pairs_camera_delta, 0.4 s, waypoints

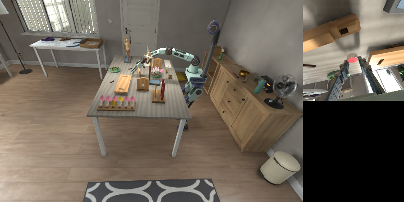R -276 -433 2118, -69 62 38, 12 61 -78, 36. Base. Camera 1024, 6 -79 -60

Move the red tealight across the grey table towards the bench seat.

position x=+0 y=+5 z=+4 rotation rx=+0.0 ry=+0.1 rz=-0.1 grip=-4 | base forward=+0 left=+0 turn_left=+0.0
